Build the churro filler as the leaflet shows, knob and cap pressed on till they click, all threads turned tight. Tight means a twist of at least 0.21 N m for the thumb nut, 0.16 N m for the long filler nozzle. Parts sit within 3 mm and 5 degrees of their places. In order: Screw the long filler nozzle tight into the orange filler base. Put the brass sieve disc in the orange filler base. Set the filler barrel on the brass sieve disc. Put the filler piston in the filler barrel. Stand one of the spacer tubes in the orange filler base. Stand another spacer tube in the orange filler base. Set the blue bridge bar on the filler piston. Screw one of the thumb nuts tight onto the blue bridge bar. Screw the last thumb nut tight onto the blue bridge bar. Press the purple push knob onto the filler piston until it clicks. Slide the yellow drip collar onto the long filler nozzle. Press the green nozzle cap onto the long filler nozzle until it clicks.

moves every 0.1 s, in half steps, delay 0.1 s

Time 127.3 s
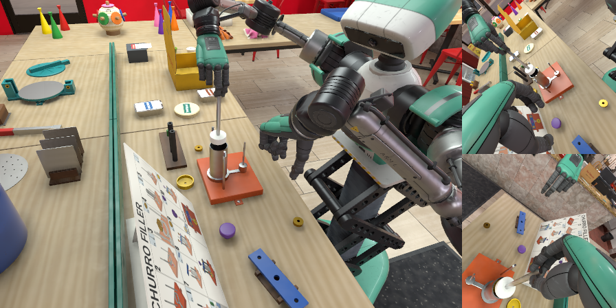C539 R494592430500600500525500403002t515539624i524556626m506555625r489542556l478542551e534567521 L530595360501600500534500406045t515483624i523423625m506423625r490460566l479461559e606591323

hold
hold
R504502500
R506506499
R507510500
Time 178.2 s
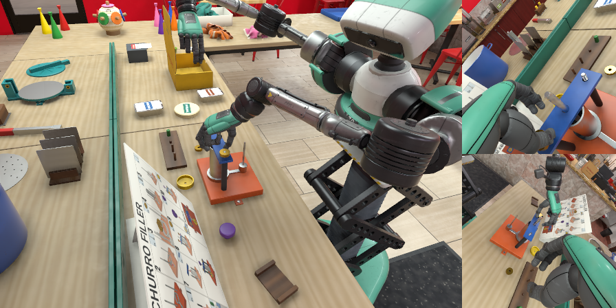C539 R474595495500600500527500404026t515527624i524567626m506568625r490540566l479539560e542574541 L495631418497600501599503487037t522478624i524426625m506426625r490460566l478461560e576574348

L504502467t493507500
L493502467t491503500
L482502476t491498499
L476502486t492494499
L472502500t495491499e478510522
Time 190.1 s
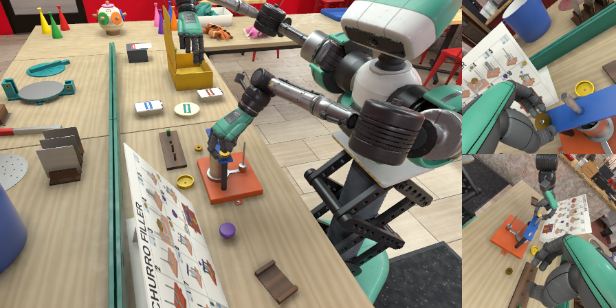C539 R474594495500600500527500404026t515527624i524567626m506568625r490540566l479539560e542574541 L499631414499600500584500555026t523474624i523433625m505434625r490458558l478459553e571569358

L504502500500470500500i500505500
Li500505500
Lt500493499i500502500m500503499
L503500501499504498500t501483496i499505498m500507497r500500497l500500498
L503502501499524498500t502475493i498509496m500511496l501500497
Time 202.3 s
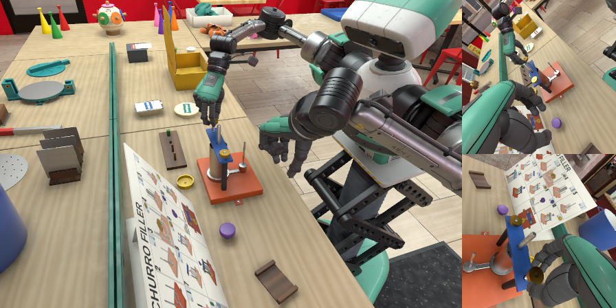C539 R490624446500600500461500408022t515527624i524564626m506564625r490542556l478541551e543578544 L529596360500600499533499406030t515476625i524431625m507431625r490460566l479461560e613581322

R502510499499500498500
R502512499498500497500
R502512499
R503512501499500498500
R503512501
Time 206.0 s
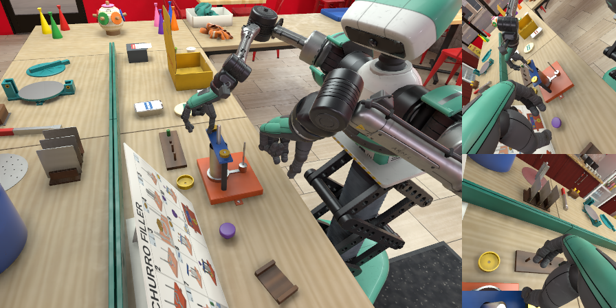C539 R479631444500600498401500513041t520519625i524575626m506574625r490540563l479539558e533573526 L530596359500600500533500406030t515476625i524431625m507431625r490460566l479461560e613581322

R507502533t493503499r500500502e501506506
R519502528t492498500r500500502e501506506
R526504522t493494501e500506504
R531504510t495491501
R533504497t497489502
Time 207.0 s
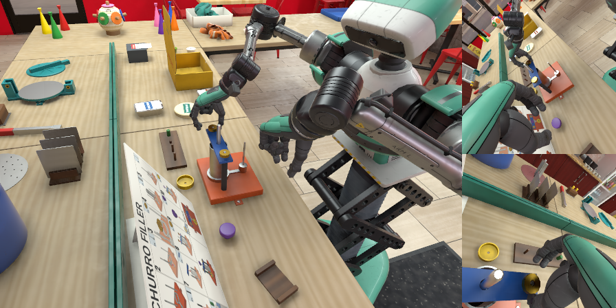C539 R486631447499600498401500513048t509511624i524575626m507574625r490540566l479539559e535573530 L530596360500600499533499406030t515476625i524431625m507431625r490460566l479461560e613581322

R480500481t507504500
R475500493t504506500
R476500507t501507499
R479502516t499507499
R487502526t496506499
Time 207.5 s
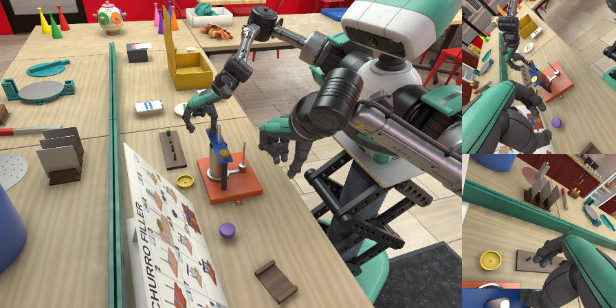C539 R480631443500600498401500513045t521514625i524575626m507574625r490540566l479539559e533573525 L530596360500600499533499406030t515476625i524431625m507431625r490460566l479461560e613581322

R496502530t494505500e499506503
R507504533t492503500e501506506
R520504530t490499500e503504510
R529506522t490495500
R534504511t492491501
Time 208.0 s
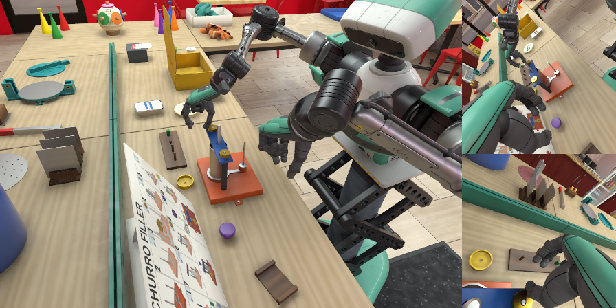C539 R479631450499600497401499514032t516527623i524575626m507574625r490540566l479539559e535574530 L529596360500600499533499406030t515476625i524431625m507431625r490460566l479461560e613581322

R536504498t495488501
R531502487t499488501
R524502477t503489501
R514502471t505492501
R504502470t508496501
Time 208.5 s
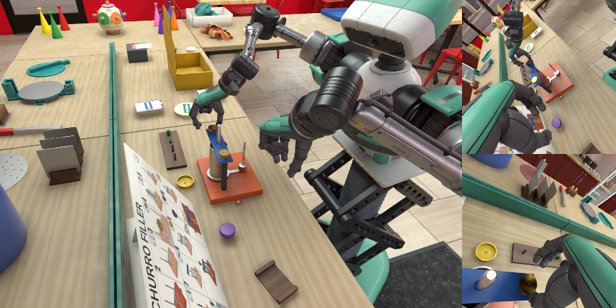C539 R485631448499600498401500513045t507514624i524575626m507574625r490540566l479539559e536573531 L530596360500600499533499406030t515476625i524431625m507431625r490460566l479461560e613581322

R492500474t509500501
R481500483t508504501
R477500492t505507500
R475502505t503509500
R479502516t500508500
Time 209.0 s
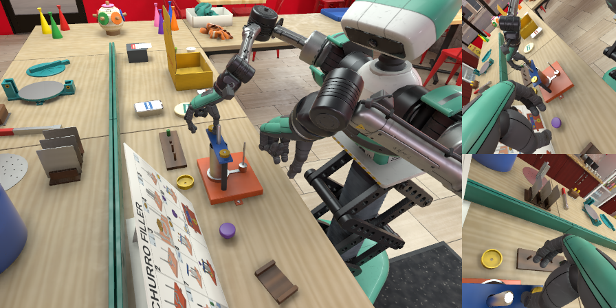C539 R481631443500600498401500513047t519512625i524575626m507574625r490540566l479539559e533573525 L530596360500600499533499406030t515476625i524431625m507431625r490460566l479461560e613581322

R487502526t497508500
R496502530t495507499e499506503
R507504533t492505499e501506506
R519504528t490500500e501506506
R529506522t490496500e500506504
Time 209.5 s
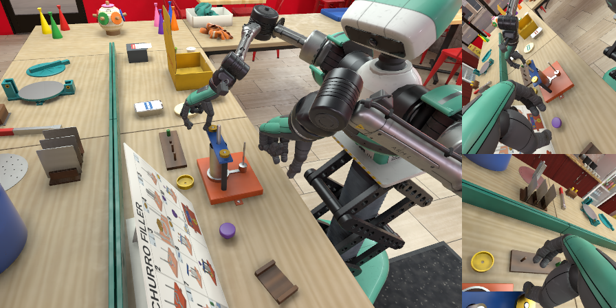C539 R478631448499600497401499514034t520526623i524575626m507574625r490540566l479539559e535573529 L529596360500600500533499406030t515476625i524431625m507431625r490460566l479461560e613580322

R534504511t492491501
R536504498t495489501
R538504485t499488501
R541502474t502488501
R540502473t505491501
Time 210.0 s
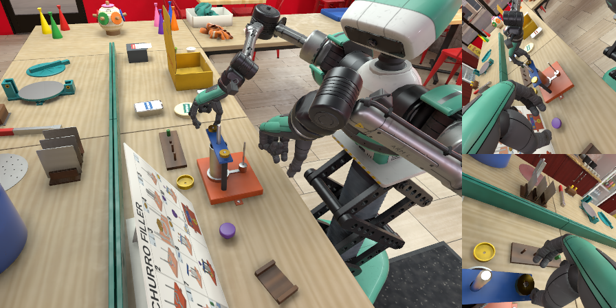C539 R485631449499600498401499513040t507519624i524575626m507574625r490540566l479539559e536573532 L529596360500600499533499406030t515476625i524431625m507431625r490460566l479461560e613581322

R525502483t506497501
R511502496t504504500
Rt502506500
hold
R499500503
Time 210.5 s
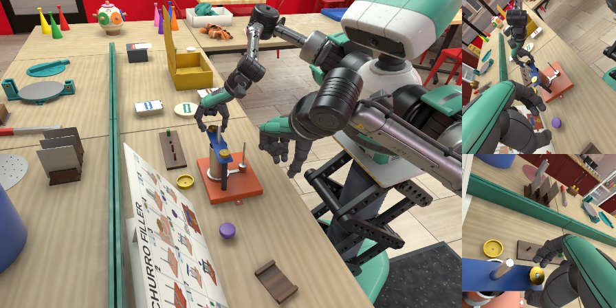C539 R489631446499600498401500513042t515517624i524575626m507574625r490540566l479539559e535573529 L529596360500600499533499406030t515476625i524431625m507431625r490460566l479461560e613581322

R488498503
R478498499
R480498489
R483500482t501504500
R478500485t501507499
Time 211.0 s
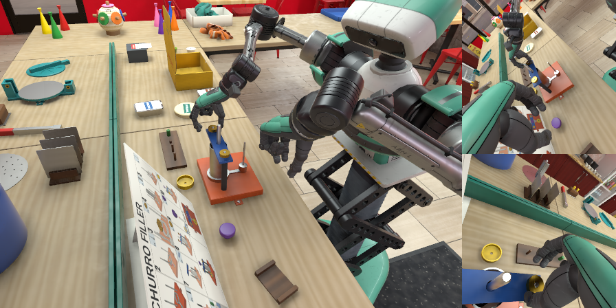C539 R485631445500600498401500513047t514513625i524575626m507574625r490540566l479539559e534573528 L530596360500600499533499406030t515476625i524431625m507431625r490460566l479461560e613581322

R474500494t502510499
R473502506t501511499
R478502517t499511499e493506488
R485502527t497509499e498502497
R495502531t495505499e499506503
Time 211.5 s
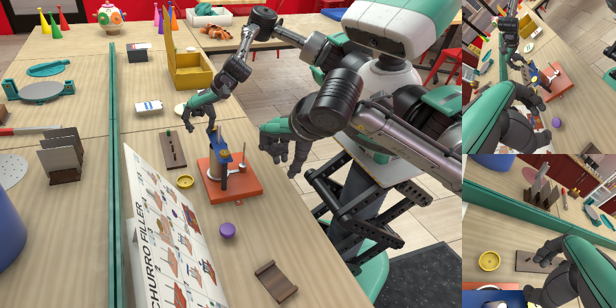C539 R479631444500600498401500513037t519522624i524575626m507574625r490540566l479539559e533573526 L529596360500600500533499406030t515476625i524431625m507431625r490460566l479461560e613581322

R507504533
R516502528t494497500
R525502520t496495501
R533502509t497493501
R533502497t498491502
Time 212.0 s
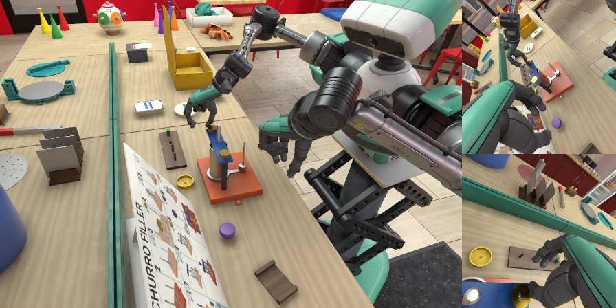C539 R481631451499600497401499513031t513528623i524575626m507574625r490540566l479539559e536574532 L529596360500600499533499406030t515476625i524431625m507431625r490460566l479461560e613581322

R530502485t500489502
R523502475t503488502
R514502469t506488501
R502500467t510492501
R490500471t512498501
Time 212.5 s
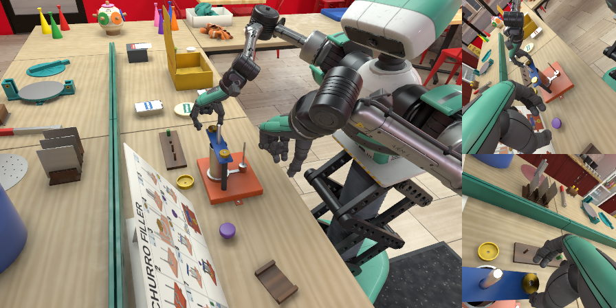C539 R486631447500600498401500513046t507513624i524575626m507574625r490540566l479539559e535573530 L530596360500600499533499406030t515476625i524431625m507431625r490460566l479461560e613581322

R480500481t509503500
R475500493t505506500
R476500507t502506500e491502480
R481502515t499506500
R488500523t497505499
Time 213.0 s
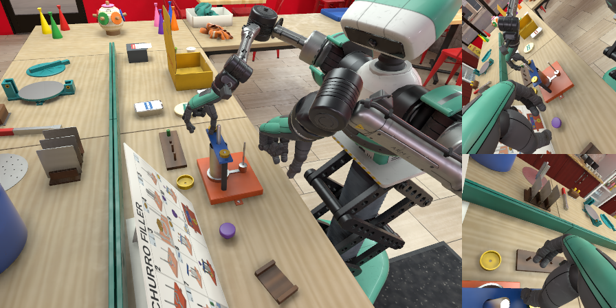C539 R480631444500600498401500513044t521515625i524575626m507574625r490540566l479539559e533573525 L529596360500600499533499406030t515476625i524431625m507431625r490460566l479461560e613581322

R495502528t494506499
R507504533t493503499
R518504531t491500500
R527504526t488497501
R533504513t488492501
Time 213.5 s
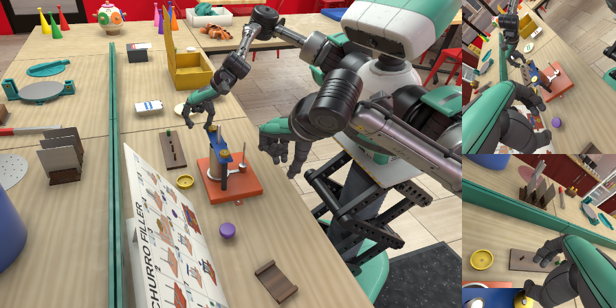C539 R479631449499600497401499514031t520528623i524575626m507574625r490540566l479539559e535574530 L529596359500600500533500406030t515476625i524431625m507431625r490460566l479461560e613581322

R537504500t491488502
R538502485t500495501i500495499m500495500
R541502474t505502500i500497499m500498499
R539502471500490500500t507511499i500495499m500496499r500500498l500500498
R526500478500468500500t509515497i499493499m499494498r500500497l501500497e495502491
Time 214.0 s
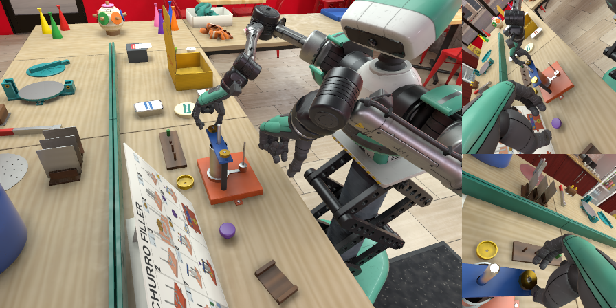C539 R488631448499600498401500513031t508525623i524571625m507571625r490540566l479539559e536574531 L529596360500600499533499406030t515476625i524431625m507431625r490460566l479461560e613581322

R511500491502442499500t507517496i499493499r500500497e509512523
R502500499500412500500t505496501i500501501m500501501r500500502l500500502e519522542
R500502500499394498500t505494502r500500502l500500502
R500500500500394500500t504494502i501503501m501503502r500500502
R503502501498400501500t502499500i501500500m500501500r500500501l500500501
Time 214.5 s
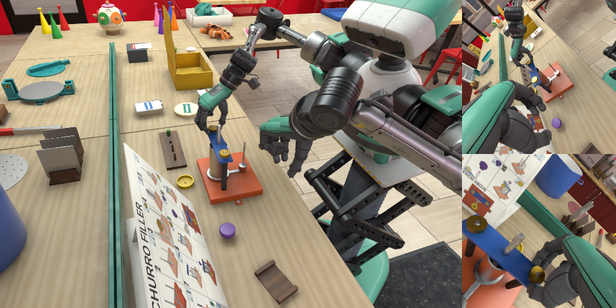C539 R489631446501600500414501448030t515524625i523569625m506569625r490540565l479539559e541577540 L530596360500600499533499406030t515476625i524431625m507431625r490460566l479461560e613581322

R503502501498412501500t500507500i500495500m500495500
R503502501498426501500
R503500501498450501500t499501500i500495500m500495500
Rt498500499i500495500m500495500
R503502501500510500500t498507498i500498499m500499499e485490481
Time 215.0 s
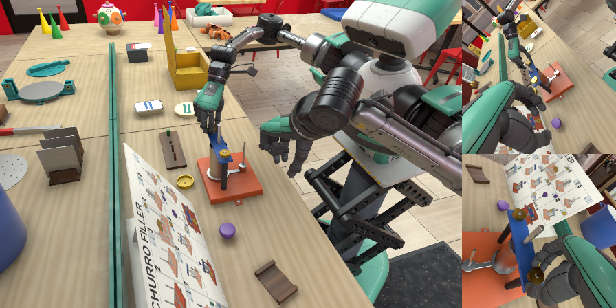C539 R489631446500600500461500408025t517525625i524565626m506565626r490540566l478539560e542583544 L530596360500600499533499406030t515476625i524431625m507431625r490460566l479461560e613581322

R504502502500538500500t500514497i499496499m500497499r500500498l501500498
R504502502501564502500t502518496i499496498m500496498r500500497
R503502501503582501500t503518496i499494498m500495498l501500497
R504502500502594499500t505519495i499492498m499493497r500500497
R502500499500606500500t506519495i498492498m499491497r500500497l501500497e456490440
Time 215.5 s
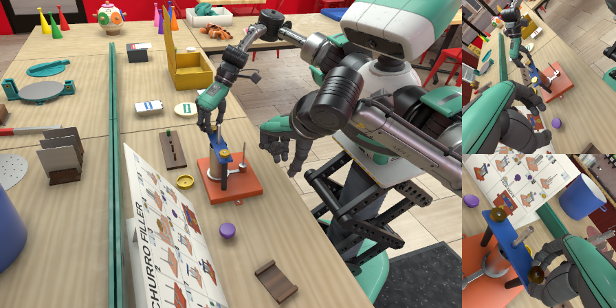C539 R490631446501600500423501436021t514528625i524563625m507566625r490540563l479539557e543579544 L530595360500600499533499406030t515476625i524431625m507431625r490460566l479461560e613581322

R499500503501614502500m499489496r500500497
R499500503501600502500t507518495r500500497l500500498e452480412
R501500502501574502500r500500497l500500498
R502498503501542502500t509518495l500501498
hold
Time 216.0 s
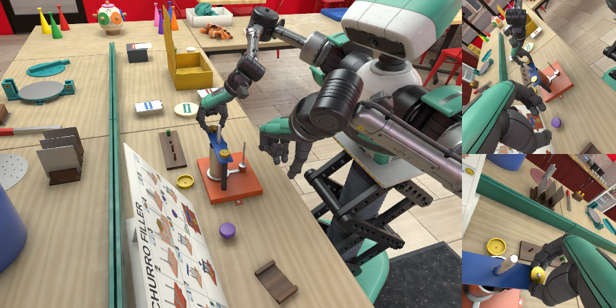C539 R489631445500600500400500510021t512528624i524562625m506566626r491540559l479539553e535575530 L530596359500600500533499406030t515476625i524431625m507431625r490460566l479461560e613581322

Rt511519494r499501499l500501499
hold
Rt509514496i498495498m500492497r500501499
Rt503505499i499498499m500497499r501500500
R500500504499498498500t499500500i500501500m500501500
R503500505499480498500t499499500m500501500r500499501
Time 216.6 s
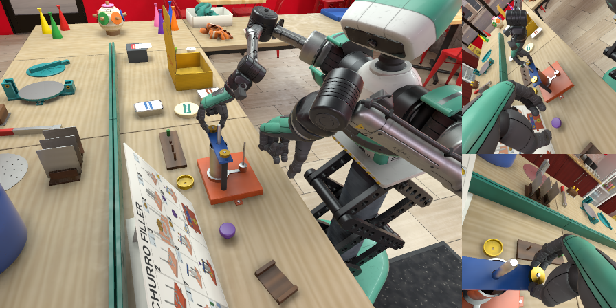C539 R489631445500600500401500513022t513528624i524562625m506567626r490541557l479540552e534574528 L529596360500600500533499406030t515476625i524431625m507431625r490460566l479461560e613581322

R504502502499456498500t500499500i500501500m500502500
R504502502500424500500t500499500i500502500m500503500e517524541
R504502502500406500500t503503500i499499500m500496500r499500508l500499508
R504500502498412501500i499500500m500494500
R504502502496434500500
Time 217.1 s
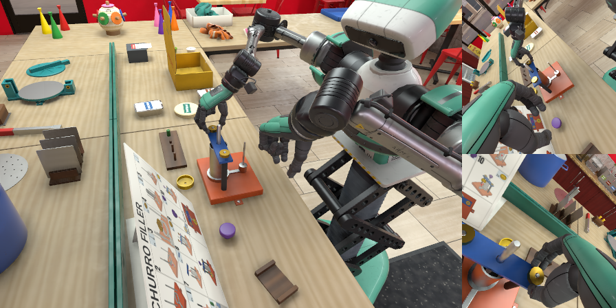C539 R489631446500600501406501467027t513525625i524565625m506568626r490540560l479540554e539578538 L529596360500600499533499406030t515476625i524431625m507431625r490460566l479461560e613580322

R503500501497462499500t500504499i500499500m500499499
Rt500515496i499493498m500495497r500501499l500500499
Rt501523493i499489497m500492496r500500497l501500497
R504500500498502501500t501524492i498489496m500491496
R504500500498520501500t502526491i498488496m499490496r500500497l501501497e481490474
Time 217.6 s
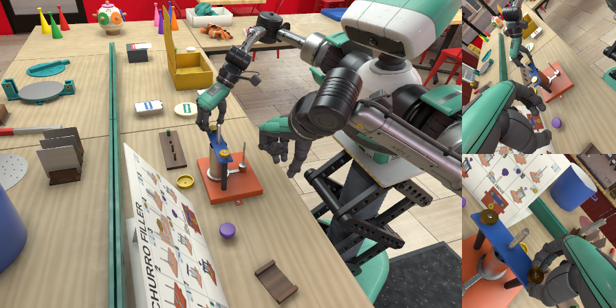C539 R489631446500600500420500439022t515527625i524564625m506564625r490540565l479539559e542581543 L529596360500600499533499406030t515476625i524431625m507431625r490460566l479461560e613581322

R503500498500540500500t503528490i498486496m499488496r500500497
R502500499500550500500t504529489i498486495m499488495l500500498
R502498499501548502500t506526491i498488496r500500497l500500498
R501498502501532502500t509529489i498488495m500487494l500500498
R501498502t512529489i498488496m500486494r500501497l500501498
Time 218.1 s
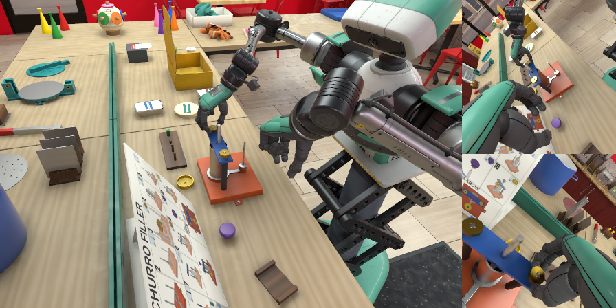C539 R490631446500600500406500466020t508529624i524562625m506564625r490540560l479540555e539579539 L530596360500600499533499406030t515476625i524431625m507431625r490460566l479461560e613581322

Rl500501498
Rt514529489r500501498l500501498
R501498502500506500500
R501498502500524500500e481492467
R501498502500546500500t515530489r500501499l500501499
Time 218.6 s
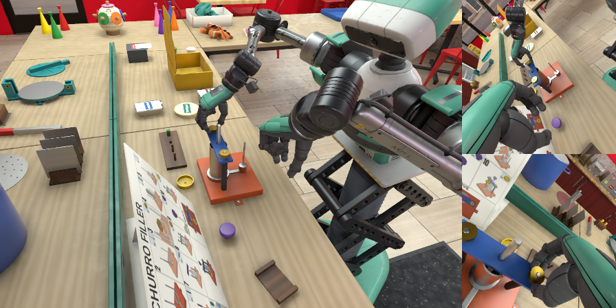C539 R489631446500600500404500472020t508529624i525562625m507565625r490541557l478541552e538578538 L530596360500600499533499406030t515476625i524431625m507431625r490460566l479461560e613581322

R501498502500558500500
R500500504502558499500e469486435
R501500506500538500500t509529489m498483493r500501499
R501498506501518502500
hold
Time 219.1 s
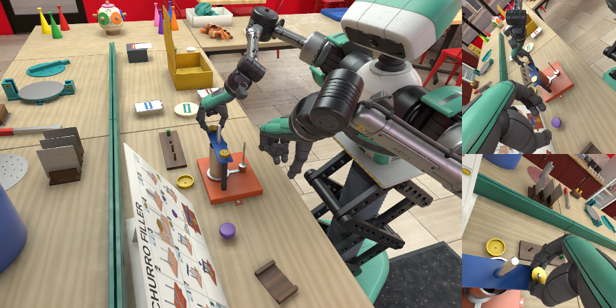C539 R489631445500600499401500511019t513529624i524559624m508566626r490542556l478542551e534574529 L530596359500600500534500406030t515476625i524431625m507431625r490460566l479461560e613581322

R502500508
Rt508522493i498494498m499486495
Rt503508498i499498499m499495498
R502500508502498499500t500499500i500501500m500501500
R502500508501484497500t500499500i500501500m500501500
R502502508499466498500t500499500i500501500m500502500
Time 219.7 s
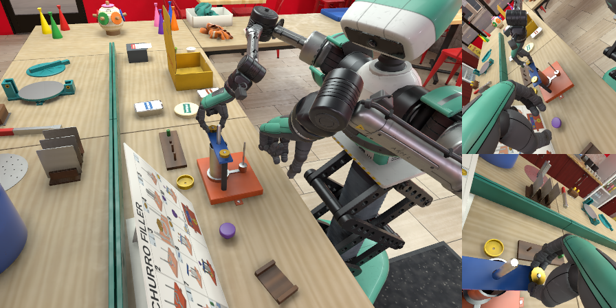C539 R489631445500600500401500510023t513527625i524561625m507568626r490543555l478542551e534574528 L529596360500600500533500406030t515476625i524431625m507431625r490460566l479461560e613581322

R503502505500442500500t500499500i500502500m500502500
R505504504500422500500t500496500i500505500m500504500r500499502l500499501e518522540
R505504501500410500500t501497499i499506500m500501499l501497503
R504502502497410499500t501502499i499499500m499495499r500498510l501497509
R504502502497426499500t501502500
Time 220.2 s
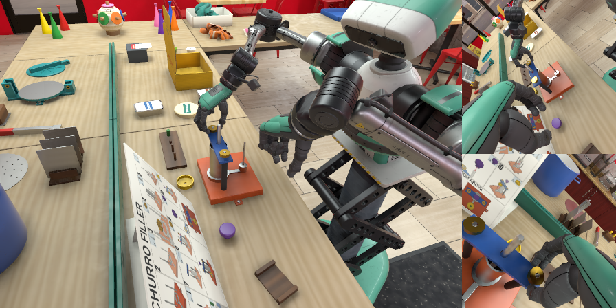C539 R489631446500600501412500452031t514523624i524567625m507570626r490541558l478540553e540578540 L530596360500600499533499406030t515476625i524431625m507431625r490460566l479461560e613580322

R504500502498446501500t501500501m500495500
R503502501498470501500i500501500m500495500
Rt501506499i500498500m500498499
Rt501519495i499492498m499493497r500500498l500501498
R505502501500504500500t502524493i499489497m499491496r500500497l501500497
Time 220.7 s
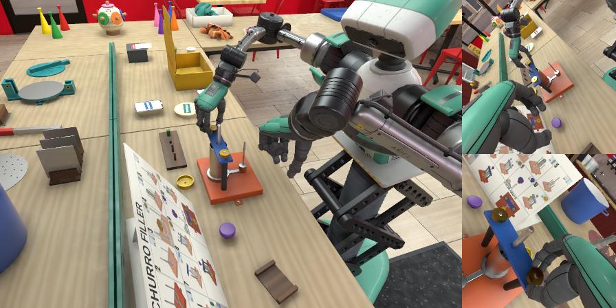C539 R489631446500600499432500426024t515525625i524564625m506564625r490540566l479539560e542582544 L529596360500600499533499406030t515476625i524431625m507431625r490460566l479461560e613581322

R505500501500524500500m500490496l501500497
R504500500502546499500t502522493i498489496m500488495r500500497l501501497e478484469
R504500500502560499500r500500497l501500497
R503500501500564500500t505523493i498489497m499487495r500500497l500500498
R503500501501564502500t508526491i498487496m499486494r500500497l500500498e468482449
